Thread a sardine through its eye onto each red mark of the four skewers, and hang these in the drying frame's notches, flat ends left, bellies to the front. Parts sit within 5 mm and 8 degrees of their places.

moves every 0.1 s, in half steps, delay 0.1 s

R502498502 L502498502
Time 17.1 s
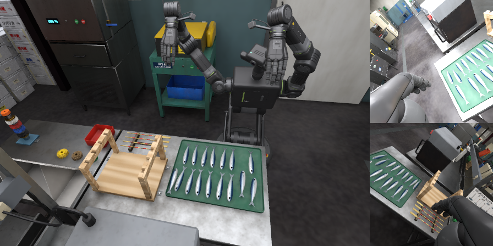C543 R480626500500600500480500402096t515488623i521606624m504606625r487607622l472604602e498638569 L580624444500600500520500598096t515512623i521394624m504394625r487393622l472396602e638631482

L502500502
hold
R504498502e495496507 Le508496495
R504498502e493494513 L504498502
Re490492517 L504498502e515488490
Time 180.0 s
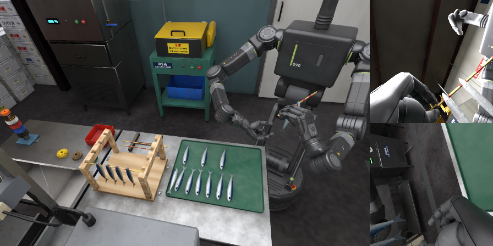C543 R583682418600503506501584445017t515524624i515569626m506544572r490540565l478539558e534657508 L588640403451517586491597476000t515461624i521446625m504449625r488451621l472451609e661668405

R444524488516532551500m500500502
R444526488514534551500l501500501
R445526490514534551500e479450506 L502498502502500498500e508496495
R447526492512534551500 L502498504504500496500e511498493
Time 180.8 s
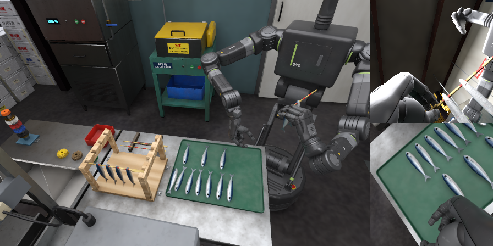C543 R559696413569566471428566478017t515524624i515569626m506544574r490540566l479539559e527641510 L588640403452517586495597478000t515461624i521446625m504449625r488451621l472451609e664668403

R449530497507536549500
R452530499505536550500 L502498502
R454532503506536552500
R456532507504538552500
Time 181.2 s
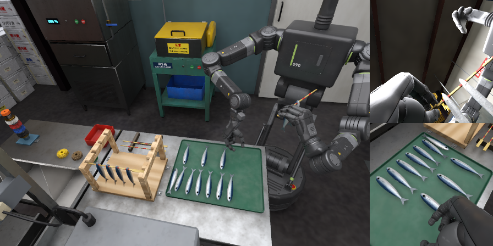C543 R547703413534586462407538501017t515524624i515569626m506544574r490540566l479539559e529641505 L588641403451517586496597478000t515461624i521446625m504449625r488451621l472451609e665668403

R457532509501536550500
R461530510501532544500
R469526509500528538500
R479518506501520528500
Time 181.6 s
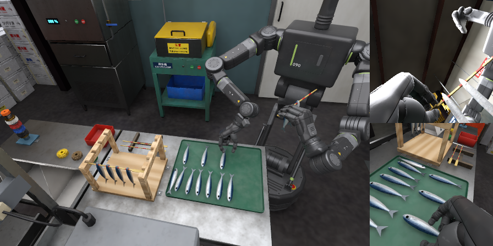C543 R537709414498591459403508523017t515524624i515569626m506544574r490540566l479539559e532645498 L588641403451517586496597478000t515461624i521446625m504449625r488451621l472451609e665668403

R488512505500512518500
R494504505499506510500
hold
hold
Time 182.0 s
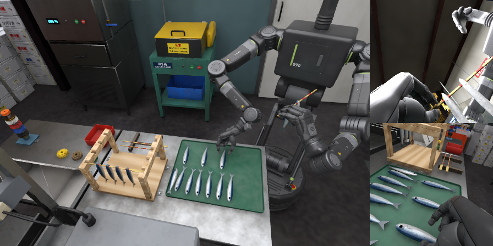C543 R535710415488590459404500528017t515524624i515569626m506544574r490540566l479539559e534647496 L588641403451517586495597478000t515461624i521446625m504449625r488451621l472451609e665668403

hold
hold
R500508500
R500518500e505504493
R502530502e507508493
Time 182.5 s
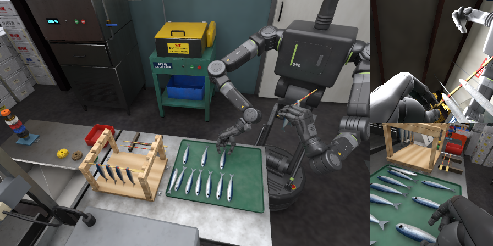C543 R535712415488590459404500528017t515524624i515569626m506544574r490540566l479539559e535647495 L588641403451517586496597478000t515461624i521446625m504449625r488451621l472451609e665668403

R502534502
R502532504
R502520502t500502500i500496500
R502506500500500500500t500505500i500494500
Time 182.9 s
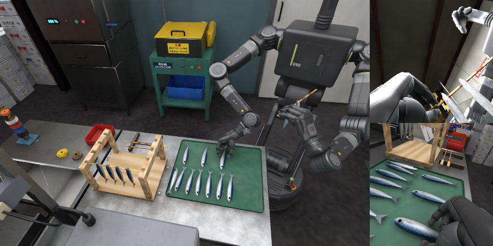C543 R535719415488590459404500528017t515525624i515569626m506544574r490540566l479539559e536650495 L588641403451517586496597478000t515461624i521446625m504449625r488451621l472451609e665668403

Ri500494500
R500500502t500504500i500494500
Rt499504500i500493500
Rt499501500i500495500
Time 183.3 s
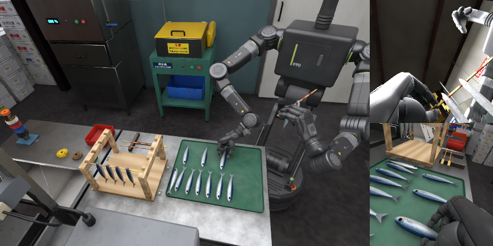C543 R535718415488591459404500528010t515528625i515563626m506544574r490540566l479539559e536650495 L588641403451517586495597478000t515461624i521446625m504449625r488451621l472451609e665667403

Rt500508498i501491497m500499499r500500499l500500499
Rt502517495i503483493m500500497r500500497l500500497 Lt501486495i500508496m501505497r500501500
Rt502524491i504478490
R502494502t502523492m500500497r500500497
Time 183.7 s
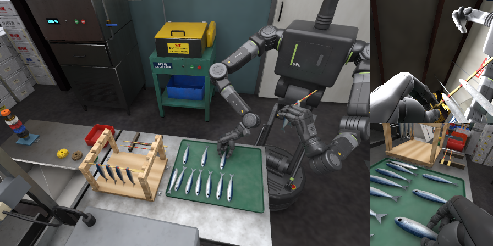C543 R535719415488591459404500528008t516529624i516560625m506544572r490540563l479539557e536650495 L588641403451517586495597478000t516461624i522446625m504449625r487451622l472451609e665667403

R502486502t502524492i504479492m500500497r500500497l501501498
R509470505499496494500t501516495i502485495m500500497l501501498
R519458510498492486500t500510497i500491497m500500497r500500497l501501498 Li499507498r501503499
R536452518497482476500t502509498i498490497m500500497r500500497l500500498
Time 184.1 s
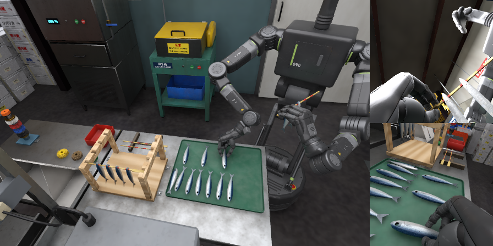C543 R537714416493591459403504526007t514530624i516561626m506544569r490540561l479540555e534648497 L588641403451517586495598478000t516461624i522446625m504449625r487451622l472451609e665667403

R553452524496476466500m500500497l500500498e467470550
R568452533493468456500t503512497i502488496m500500497r500501497l500500498e465468564
R576452534493464451500t502515496i502486495m500500497l500501498
R583452539492462449500t502517495i503484494m500500497
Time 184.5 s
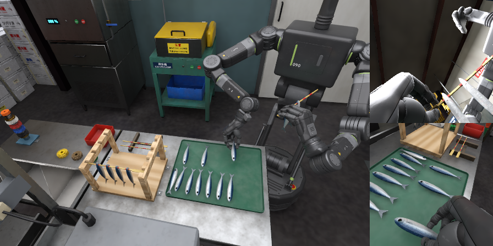C543 R551705421526587457405531506008t516529624i516560626m506544565r491541557l479540552e528642509 L588641403451517586496597478000t516461624i522446625m504449625r488451622l472451609e665668403

R585452541490462449500t502519494i503482494m500501498r499501499
R587454543490462449500t502521493i504480492l500501499
R589452543488460449500t502523492i503478491r499501499
R591450542488460449500r500502499e492488555
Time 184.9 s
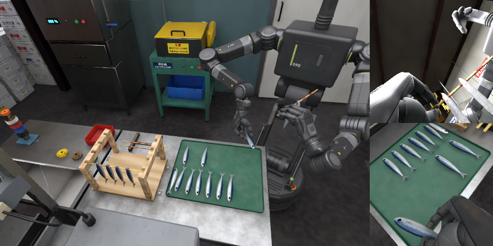C543 R569695429563568463423561480007t516530624i516560626m506545563r490542556l478542551e525640523 L588641403451517586496597478000t516461624i522446625m504449625r488452622l472451609e665668403

R591450540489462451500e495492545
R593450540488462449500e500500534
R593450538486462449500
R593450538486462449500
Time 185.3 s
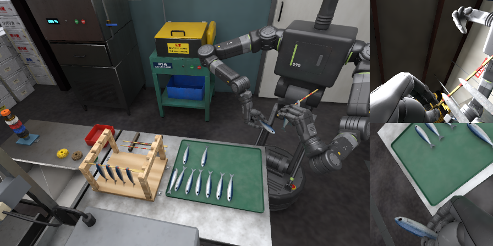C543 R588685437589540478455579458007t516530624i515560626m506545563r490543556l478542551e524640530 L588640403451517586496597478000t516461624i522446625m504449625r488452622l472451609e665668403

R593450538486462449500
R592448536486462447500
R592446534486464447500
R592446534486464447500
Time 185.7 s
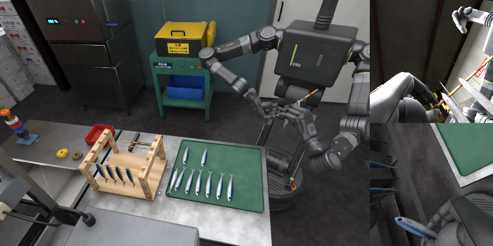C543 R606673445600506500495583444007t516530624i516560626m506545563r490543556l478542551e526647531 L588641403451517586496597478000t516461624i522446625m504449625r488452622l472451609e665668403

R590448533484464449500
R581448527485468453500
R571450521488472459500
R553452506493480469500t501519494i503482493
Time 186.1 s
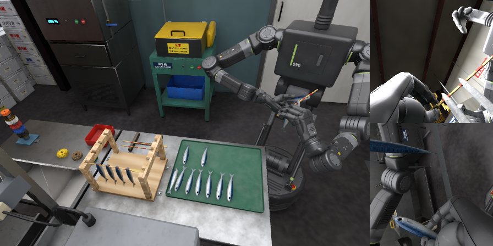C543 R622662451594475523534572439007t516530624i516560626m506545563r490543556l478542551e532659525 L588641403451517586496597478000t516461624i522446625m504449625r488452622l472451609e665668403

R537456490496486480500t501512496i502488496m500500499
R522462478t500510497i501490497
R511468475i502490497
R504478479500500498500
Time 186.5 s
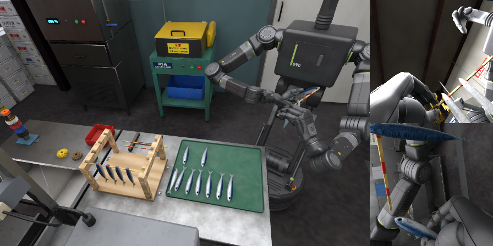C543 R627654448590468529544567440008t516530624i515561626m506545562r490543556l478542551e534662517 L588641403451517586496597478000t516461624i522446625m504449625r488452622l472451609e665668403

R503486488
Re497492492
R502496500 Lt502486495r500503498
hold
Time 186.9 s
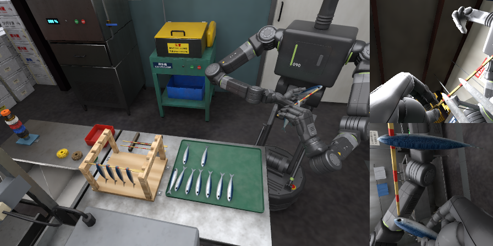C543 R627652446590467530544567440008t515530624i516561626m506545562r490543556l478542551e534660515 L588640403451517586495597478000t516461624i522446625m504449625r488452622l472451609e665668403

hold
L502498502
hold
R500494500
R498492496
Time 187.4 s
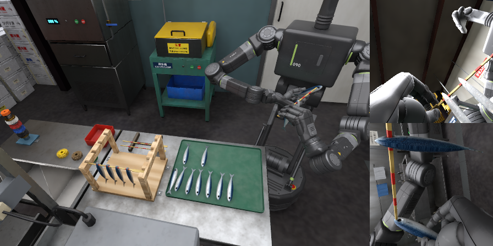C543 R627652446590467529544567440008t515530624i516561626m506545562r490543556l478542551e534660515 L588641403451517586496597478000t517461624i522446626m504449625r487453621l472451609e665668403

R495492492
R493496493
R489498493
R489498493
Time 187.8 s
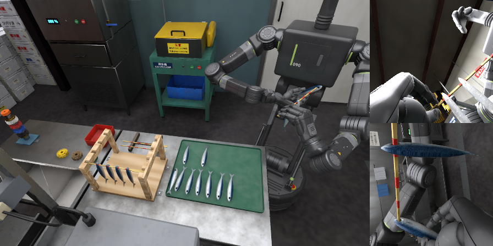C543 R625651444590467529544567440008t515530624i516561626m506545562r490543556l478542551e534660515 L588641403451517586496597478000t517461624i522446626m504449625r487453621l472451609e665668403

R493498495
hold
Rt502511497 Lt500486495i499508497m500504498r501501500
hold
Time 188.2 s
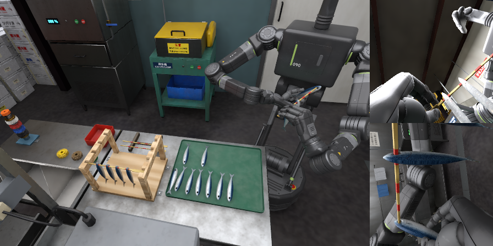C543 R624651443590467530544567440008t515530624i516561626m506545562r490543556l478542551e534660514 L588641403451517586496597478000t517461624i522446626m504449625r487453621l472451609e665668403

hold
R507498505
R511498511
R515498512
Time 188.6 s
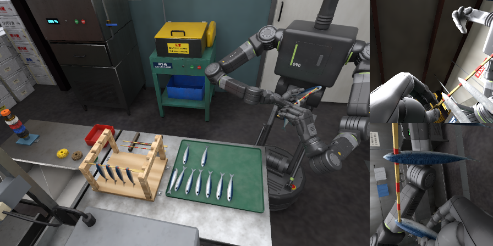C543 R624651444590467530544567440008t516530624i516561626m506545562r490543556l478542551e534660515 L588641403451517586496597478000t516461624i521446626m504449625r488452622l472451609e665668403

R515498510
R511498507
hold
R502498502
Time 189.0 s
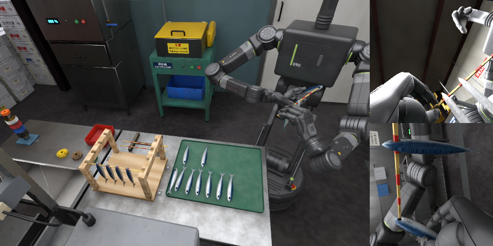C543 R626651445590467529544567440008t516530624i516561626m506545562r490543556l478542551e534660515 L588641403451517586496597478000t516461624i521446626m504449625r488452622l472451609e665668403

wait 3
R500498500
R496498496
R491498493
R491500493
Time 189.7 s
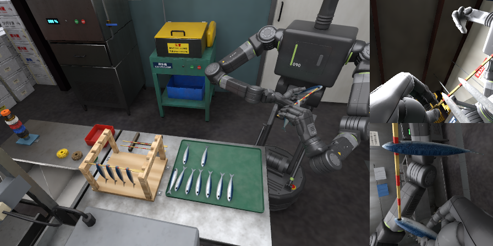C543 R625651445590467529544567440008t516530624i516561626m506545562r490543556l478542551e534660515 L588641403451517586495597478000t516461624i521446626m504449625r488452622l472451609e665668403

R491500493
hold
hold
hold
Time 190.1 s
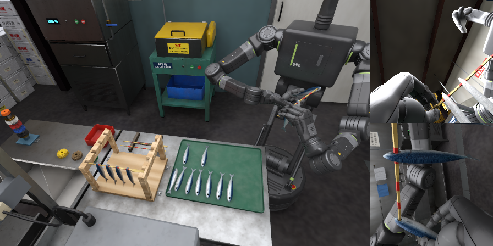C543 R624652444590467529544567440008t516530624i516561626m506545562r490543556l478542551e534660514 L588641403451517586495597478000t516461624i521446626m504449625r488452622l472451609e665668403

R498498498
R491498493
R480498486
R472500479
R461500472
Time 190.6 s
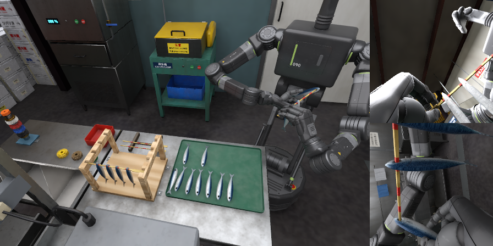C543 R620652441590467529544567440008t516530624i516561626m506545562r490543556l478542551e534660514 L588641403451517586496597478000t516461624i521446626m504449625r488452622l472451609e665668403

R456500467
R452500465
R454500465
R458500468 Lr500503498
